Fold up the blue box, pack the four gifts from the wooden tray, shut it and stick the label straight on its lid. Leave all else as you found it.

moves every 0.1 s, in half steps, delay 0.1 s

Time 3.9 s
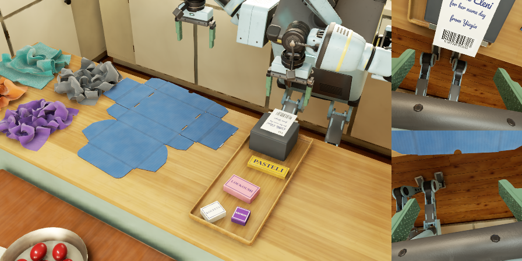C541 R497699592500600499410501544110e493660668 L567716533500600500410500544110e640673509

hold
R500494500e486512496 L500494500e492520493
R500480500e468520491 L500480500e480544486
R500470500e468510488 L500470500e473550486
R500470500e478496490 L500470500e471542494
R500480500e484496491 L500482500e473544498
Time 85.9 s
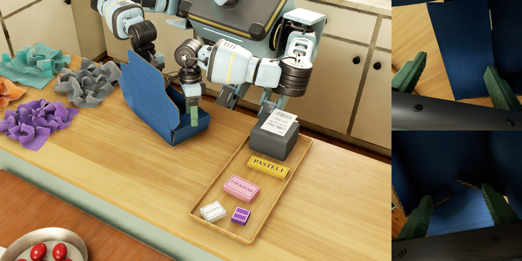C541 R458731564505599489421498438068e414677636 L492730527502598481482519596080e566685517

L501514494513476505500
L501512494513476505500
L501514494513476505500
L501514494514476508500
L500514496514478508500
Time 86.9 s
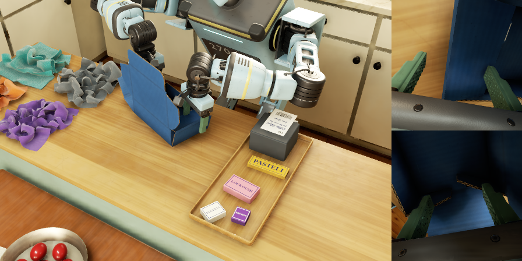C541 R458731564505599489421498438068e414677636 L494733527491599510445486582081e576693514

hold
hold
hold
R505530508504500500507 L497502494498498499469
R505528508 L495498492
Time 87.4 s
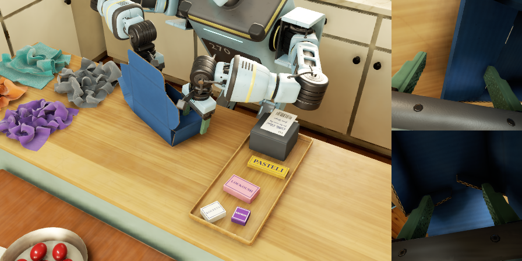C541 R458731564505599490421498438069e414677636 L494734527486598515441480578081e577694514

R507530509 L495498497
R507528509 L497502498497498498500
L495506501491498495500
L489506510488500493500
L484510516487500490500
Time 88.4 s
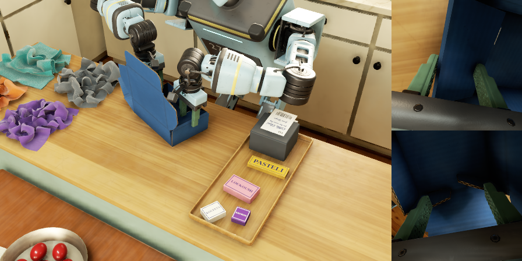C541 R458731565505599490421498438073e415677636 L490734531494600504439493579050e569691516

hold
hold
L502500501
L501500503
hold
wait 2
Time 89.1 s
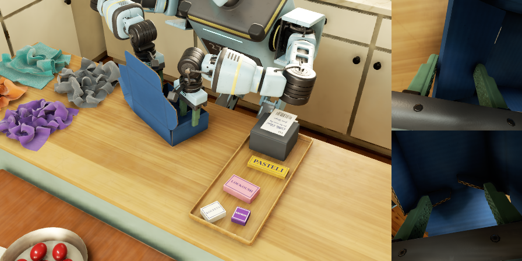C541 R458731565505599490421498438073e415677636 L490734531494600504439493579050e569691516

R507530509 L501512498497500498500
R509530508 L501524498494500494500e495500501
R509530508 L501532494494500494500e495500501
R509530508 L503534490494500494500e496508500
R508530507503500499500 L510534483e506516497
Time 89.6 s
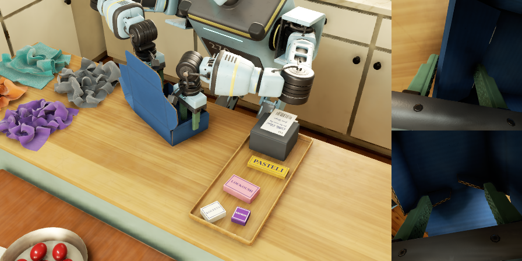C541 R458731565505599490421498438073e415676636 L490737530497600501439497579050e568691516

L516530477498500499500e519512495
L512516484e514506496
L506508494
hold
hold
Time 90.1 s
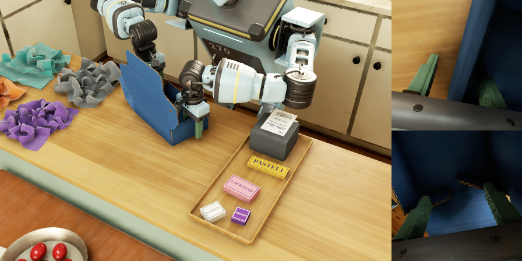C541 R458731565505599491421498438073e415677636 L493744527498600499439500579050e570694515

hold
hold
L500500500500500500460
L500498500501500498460
L498498499502500497460
L498498499499500497469
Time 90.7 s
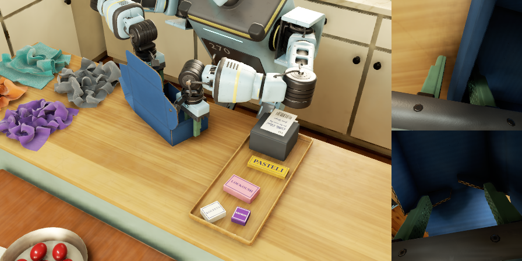C541 R458731565505599491421498438073e415677636 L493743527499600500439500579023e570694515

hold
R506530506502500501500 L503498495500500500500
hold
hold
hold
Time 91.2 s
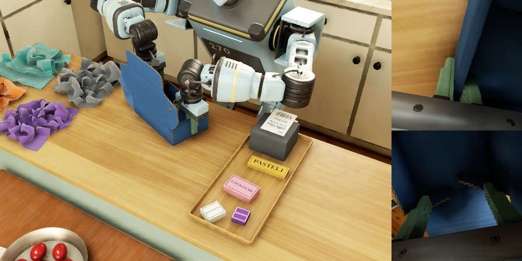C541 R459731565505599490421498439073e415677636 L492743528500600500440500580008e569693515

L500504496
L500510496
L500514496
L500518496
L500524496
L500530496
hold
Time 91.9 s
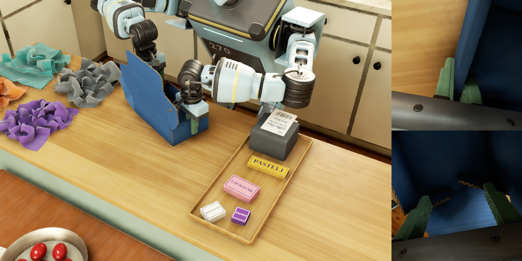C541 R459731565505599490421498439073e415677636 L492743528500600500440500580008e569694515

hold
L500532496498500499504
L500534496
hold
L500530496501500498504
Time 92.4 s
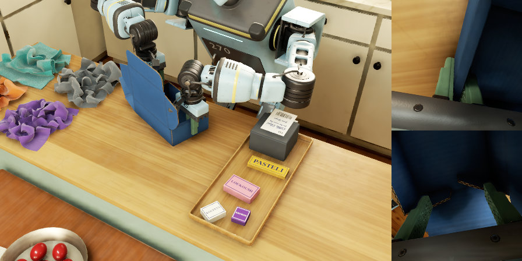C541 R459731565505599490421498439073e415677636 L492744528499600500440500580009e569694515

hold
hold
hold
L501512498499500497521
L501500498
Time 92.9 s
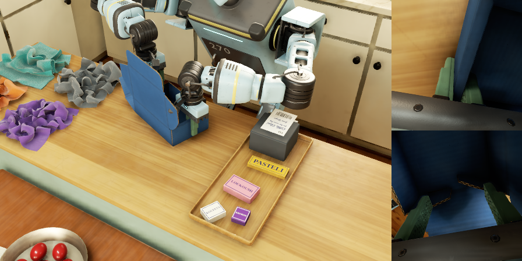C541 R459731565505599490421498439073e415677636 L492745528499600500440500580009e569695515

L498486499
hold
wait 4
L499500497
hold
hold
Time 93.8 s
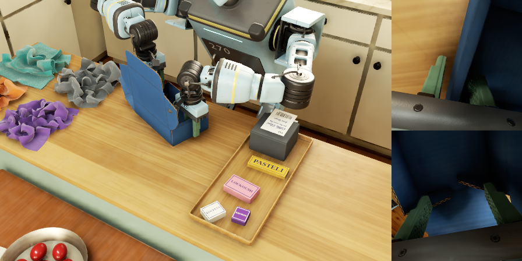C541 R459731565505599490421498439073e415677636 L492744527500600499440501580030e569694515

hold
R508530507504500498495 L501498498
R508530507505500496500 L501494498
R508530507505500496500 L501490498
R506528506505500496500 L499492497
L499496497
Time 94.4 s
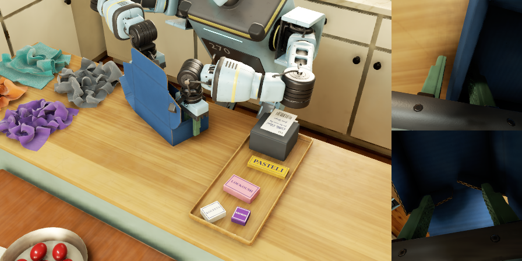C541 R459731565507599491421500439067e415677636 L492742527500600499440500580030e569694515

R506528506
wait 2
L501500498500500500493
L500500500
hold
L498502499500500500493
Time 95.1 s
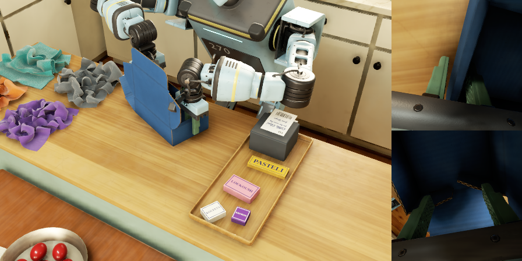C541 R459731565507599491421500439067e415677636 L492742527500600499440500580023e569693515

hold
L501502498500500500493
hold
L502500497500498500496
hold
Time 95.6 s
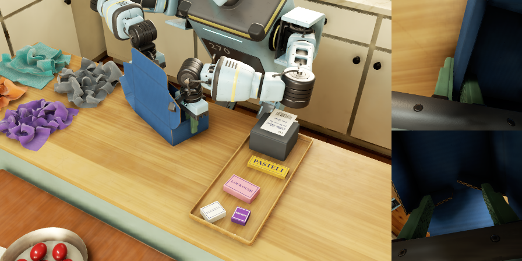C541 R459731565507599491421501439067e415677636 L492742528500600500440500580010e569694515

hold
hold
L500500496499500497497
hold
hold
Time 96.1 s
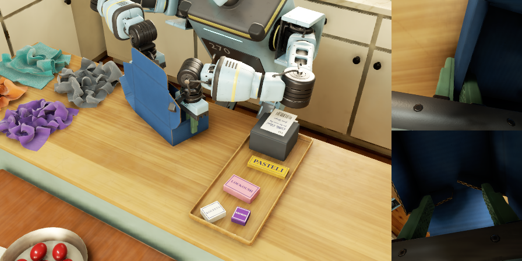C541 R459731565507599491421500439067e414677636 L492742528500600500439500580008e569694515

L501504498500500500500
L501510498
L501518498
L502524497
L502532497
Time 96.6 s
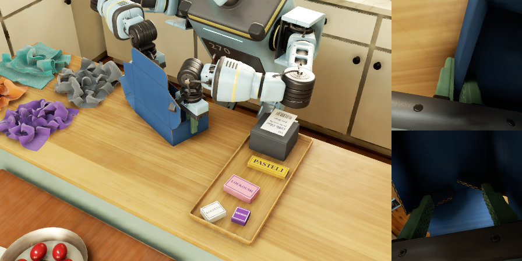C541 R459731565507599491421500439067e415677636 L492742528499600500440500580008e569694515

L502538497
L502542497
hold
hold
hold
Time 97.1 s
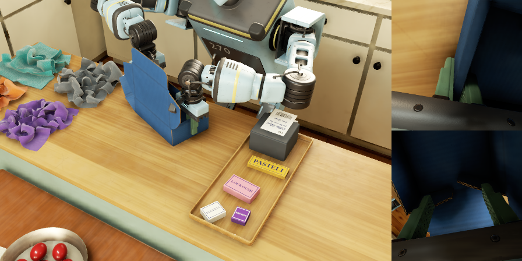C541 R459731565507599491421500439067e414677636 L492743527498600499440500580009e569695515

hold
L501516498500500496517e495498501
L501504498e499490502
L501500498
hold
hold
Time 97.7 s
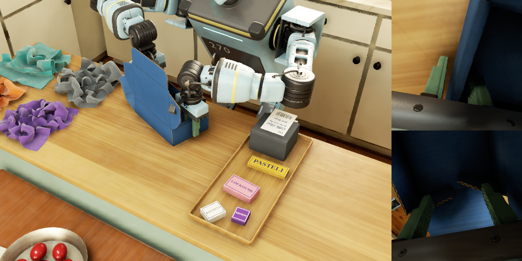C541 R459731565507599491421501439067e415677636 L492744527500600499440500580026e569693515

hold
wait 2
L495500492491500511500
L488500488483500525500
L485498486478500529500
L485498486479500527500
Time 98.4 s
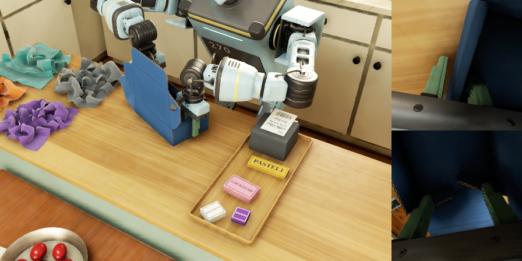C541 R459731565507599491421500439067e415677636 L491743526491599493440500580026e572694515

L485498486479500527500
L485498486478500529500
L485498486479500527500
L485496486479500527500
L485496486478500526500e523508497
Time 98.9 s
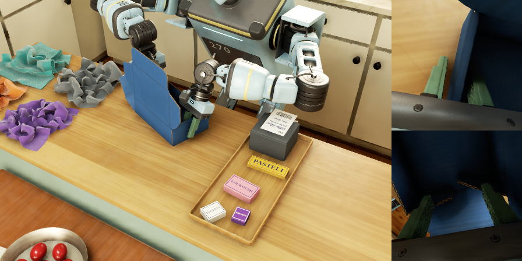C541 R459731565507599491421501439067e415677636 L488743524468592476440500580026e580696514

L487496487479500525500e520506498
L492496493488500516500
L497498498496500507500
hold
hold
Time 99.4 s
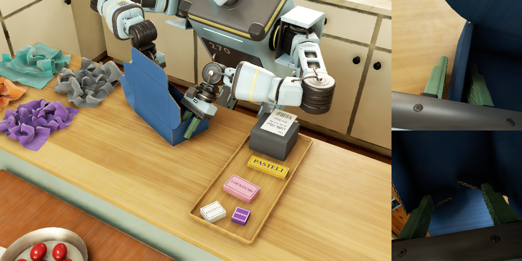C541 R459731565507599491421501439067e415677636 L485741521451579462440500580026e584698513

L499502497
hold
L499502497500500500497
L498504496
L498506496500502500497
hold
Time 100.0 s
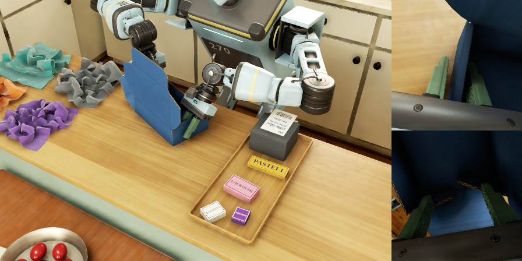C541 R459731565507599491421501439067e415677636 L484741521451578463440500580020e584698513

L499502497500500500497
hold
L498504499500500500497
L498510499
L501516498501500498497
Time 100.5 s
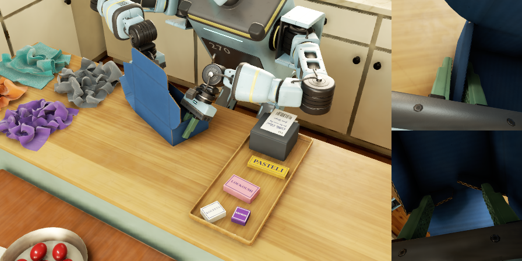C541 R459731565507599491421501439067e415677636 L484742521450578463440500580015e584698513

L501518498
L502522497498500499497
L502526497
L502532497500500500497
L502536497
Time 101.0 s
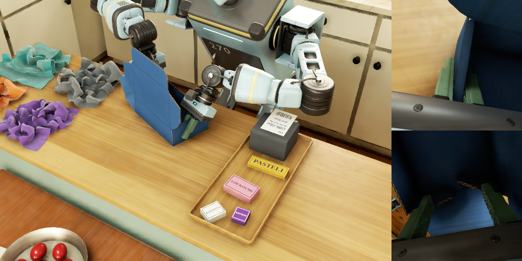C541 R459731565507599491421500439067e414677636 L484743521450579463440500580009e584699513

L502540497498500499500
hold
hold
R506528506505500499507 L502524497
L502510497
R502530504 L502506497
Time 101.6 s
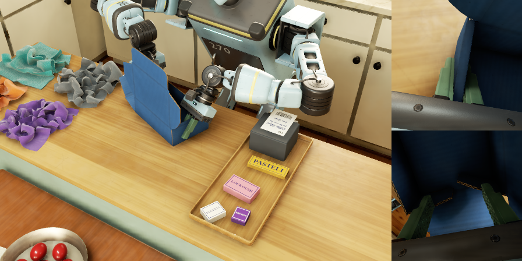C541 R459731565508599491421501439070e415677636 L484743521451579463440500580009e583699513

R502530504502500501500
R502530504 L500512496
L500516496
L500522496
L502528497
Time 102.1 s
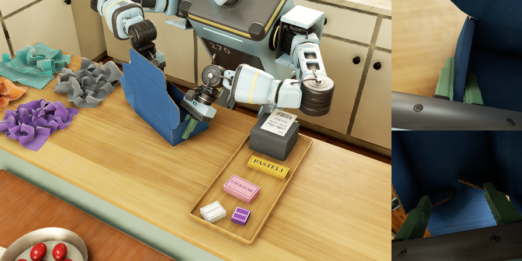C541 R459731565508599492421501439073e415677636 L484743521451579464440500580009e583700513

L502534497e503510499
L500538496
L500540496
hold
hold
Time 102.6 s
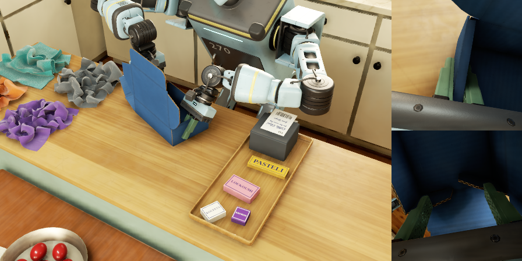C541 R459731565508599492421501439073e415677635 L484744521451579463440500580009e583699513

L500536496497500501507
hold
L500536496499500502519
L500530496
L500520496496500502500
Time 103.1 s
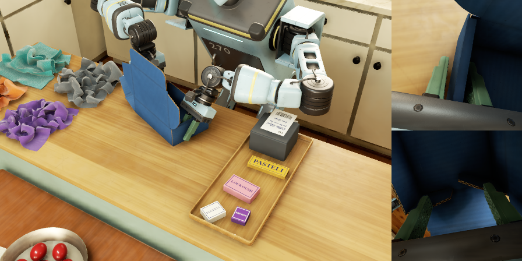C541 R459731565508599492421501439072e415677635 L484744522452580464440499580028e583699513

L499502495
L498484496
L498482496
hold
hold
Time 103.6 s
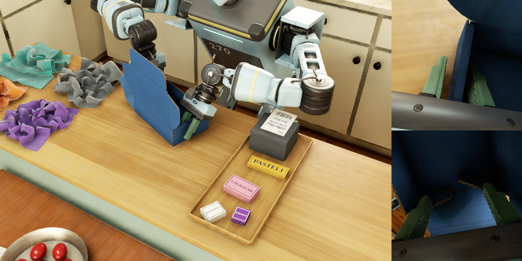C541 R459731565507599492421501439072e415677636 L484742521451579463440500580028e583698513

hold
R504510505502498501512 L500502500500500500479
R503490506501500503500e503486502 L499502502
R493470517500506512500e506464513
R480454530497508521500e504456525
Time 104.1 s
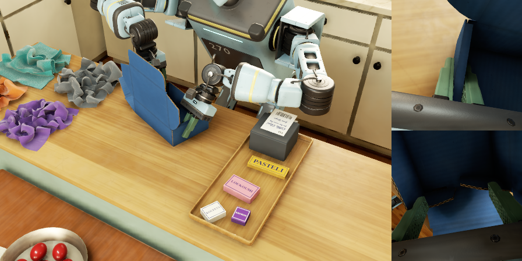C541 R459729566505600493420500439084e415676636 L484742521451579463440500580009e584698513

R463462550497504517500e487474550
R450478566e470498575 L500502500500500500497
R442488575498496499500e464510593 L499508502
R441492577498494496500e467516599 L499510502
R442498575498496496500
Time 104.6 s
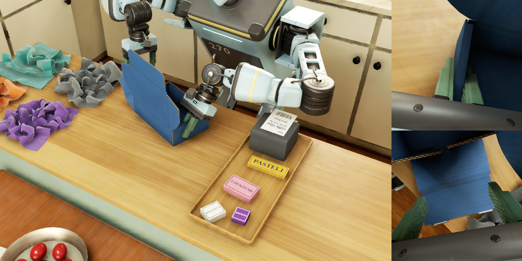C541 R447721582497599489420491440084e410671652 L484742521451579463440500580009e584698513

R445506570498500496500
R459522550496500495500
R476540525494500494500
R492560502493500491500
R502572485493500491500e494530503
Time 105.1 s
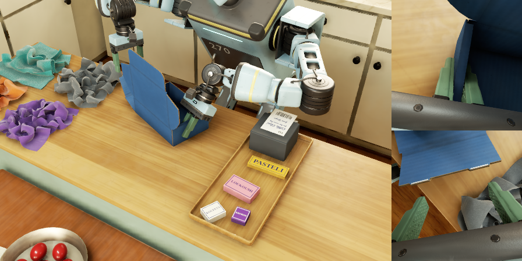C541 R436727596501599485420492440084e405680674 L484742521451579463440500580009e584698513

R511574474499506497500
R518564466505512503500
R524546463512514507500
R527524462516512512500
R524492468509508512500
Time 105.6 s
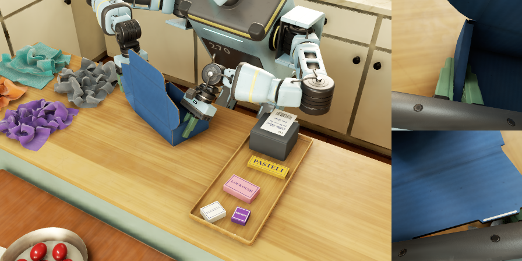C541 R441743588500599489416494446084e404685664 L484742521451579463440500580009e583698513

R518466473499504509500e514470464
R518454473494502510500e516462472
R522454471493500512500
R523462469493500512500
R520470474494500510500
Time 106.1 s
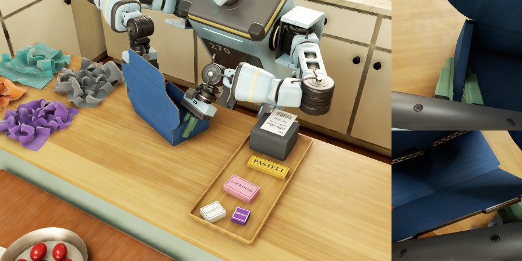C541 R447734580489599488415484449084e408677652 L484742521451579463440500580009e584698513

R511484486496500507500
hold
hold
hold
hold
hold
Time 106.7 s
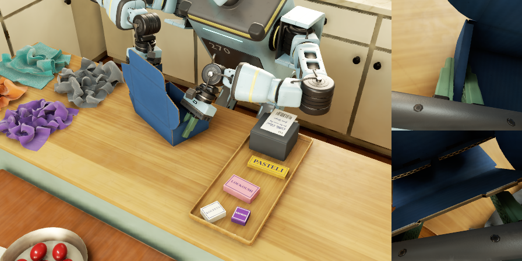C541 R449731578485598485416479449084e411674648 L484742521451579463440500580009e583698513

R501500498
R503500499
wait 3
R510488478501498505500
R521474461505494512500
R523462460502496513500
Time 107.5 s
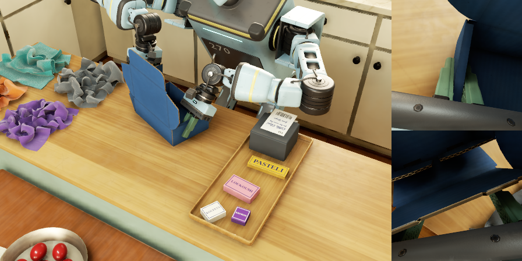C541 R450730576484598485417478449084e412673645 L484742521451579463440500580009e584698513

R520460470497500510500
R523472469492500509500e528472472
R527488462492500509500e530478464
R527512462491500511500
R525530469492500509500
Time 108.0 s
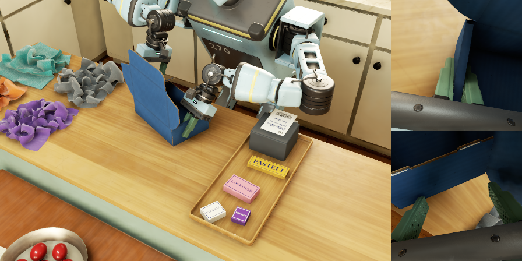C541 R456722567474595483421468448084e420666634 L484742521451579463440500580009e584698513

R516528481494502506500
R505516491
hold
hold
hold
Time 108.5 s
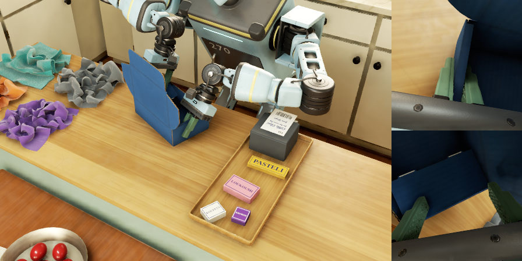C541 R460725563469593480422463449084e424666629 L484742521451579463440500580009e584698513

hold
R507516483497498505500
R515526471494496510500
R510532476492498509500
R500532488493500508500
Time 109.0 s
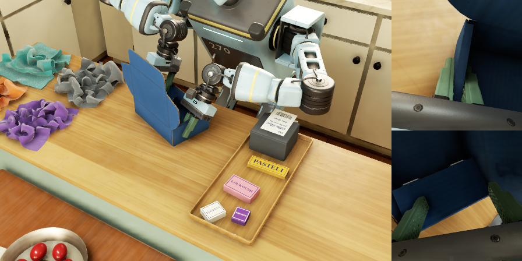C541 R462728560466591478424459449084e426666626 L484742521451579463440500580009e583698513

R492526502
R486518512498502503500
R481506521499510502500e491494516
R480498523499518502500e494490515
R480494523500518500500e494492515
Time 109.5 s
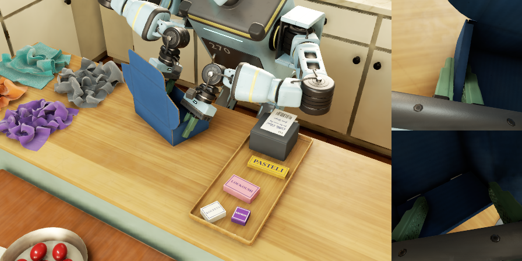C541 R460733561462589476424455452084e425668625 L484742522451579463440500580009e583698513

R482500522502514501500
R484506519502506501500
R487510513502500501500
R488512512502496501500
R491516511503494502500 L500510496498500499500
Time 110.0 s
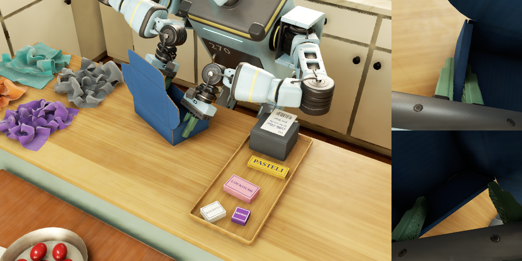C541 R457732565460589478420455461084e423667629 L484742522451579463440499580009e583698513

R491526511505494503500
R490538508505494503500
R491544507507494504500
R495542504508494502500
R495544504509496501500
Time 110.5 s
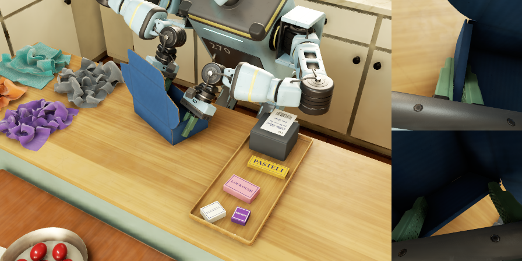C541 R457734565461589475421454459085e422669629 L484742522451579463440500580009e583699513

R495544501
hold
R495542501511496493500
hold
hold
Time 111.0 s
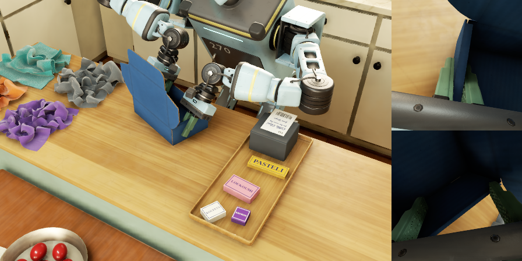C541 R457735565457586474423450461087e423669627 L484742522451579463440500580009e583699513

R492520505
R489502507512498491500
R488492509e493492517
R487486511509500493500
R493486508
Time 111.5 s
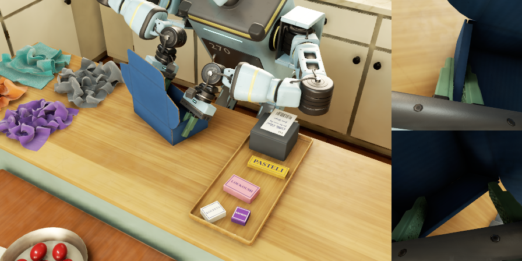C541 R456733565459588476422453459084e423668629 L484742522450579463440499580009e583698513

R496488507505500499500
L505510491497500498504
hold
hold
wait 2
R496508507506498501500
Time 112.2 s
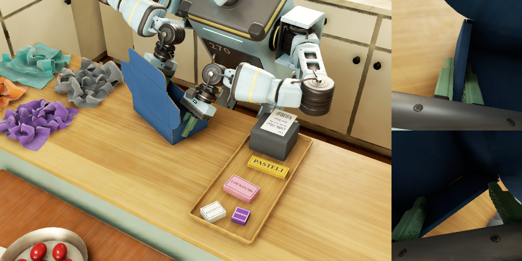C541 R456732566460589477421454460085e422667630 L484742522449578464440498580010e584699513

R495520509506496501500
R496528507506494501500
R497532505506492501500
R498534503506492501500
R498542503507492500500
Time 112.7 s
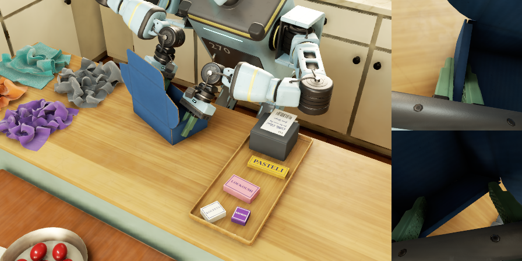C541 R456735566460588475422453459085e422668630 L484742523450578463440500580009e583699513

R498542503510494499500
R499542502511498497500
hold
hold
hold
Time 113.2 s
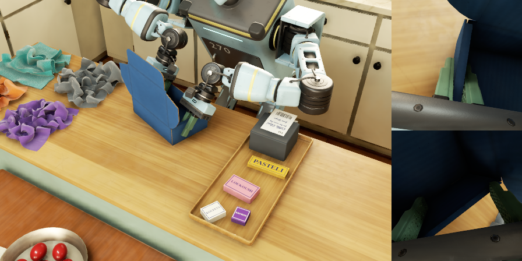C541 R456735566457586473424449460087e423669628 L484742523450578463440500580009e582699513

R501532498 L502506492501500498536
R504522493512498488500 L503500495
R507500488 L510478506508500491500
R509478484510494487500e502490504 L521454519513498482500
R508458486513488482500 L525446524515498479500
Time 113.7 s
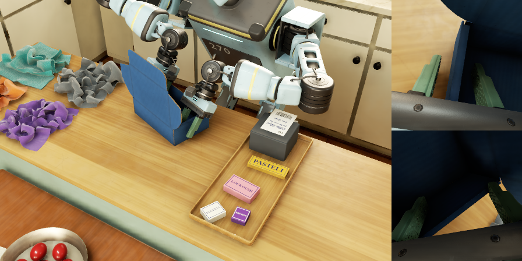C541 R457735564458588476423452458084e423669627 L486739523455582465439500579045e583697513

R509448489514486476500e496494511 L527446525518498478500e490454506
R506458494513488478500e491498516 L526448522518500478500e490456506
R506472497511490481500 L523454520517500480500
R507476500512492484500 L513474513510500487500
R507476500510494487500 L505490503505500496500
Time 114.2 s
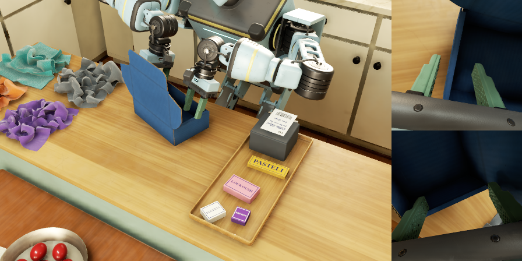C541 R459724562477596483421472445084e422667631 L492725529472593478438500578045e580686515

R504486500505496491500
hold
R500502500
hold
hold
hold
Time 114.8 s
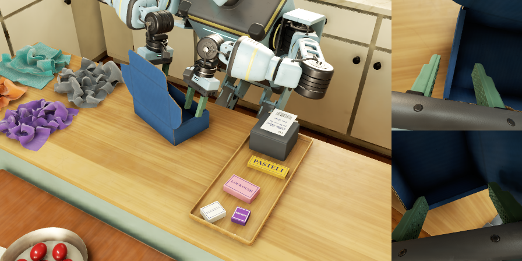C541 R459721562482597486422478442084e422667631 L493725529473594479438500579045e580685515

hold
L499502502
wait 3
R488500537492498490476 L522498478498514499526
R477500575483496481500 L543494458499528497500
R471498592478496478500 L552492454500534496500
R472498590478494478500e443536640 L552492454499536497500
